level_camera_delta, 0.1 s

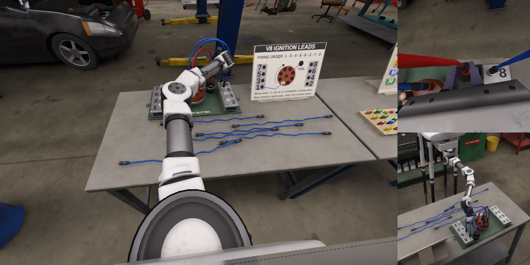R 75 476 812, -20 70 69, 96 -1 29, 25. Base. Head -6 52. Camera 608, 0 79 62, 100 0 0

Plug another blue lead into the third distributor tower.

R500498496500500500500 B500500500
